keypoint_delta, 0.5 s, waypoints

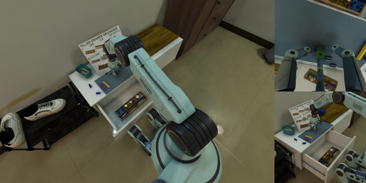R -191 759 600, 0 100 0, -89 0 -46, 40, tips 0 -28 147, 24 14 147, -25 14 147. Base. Camera 1048, 0 89 47, 100 0 0

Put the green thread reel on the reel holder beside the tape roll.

R500502500484500491516500509t500511500i493496500m509495500 B500500500
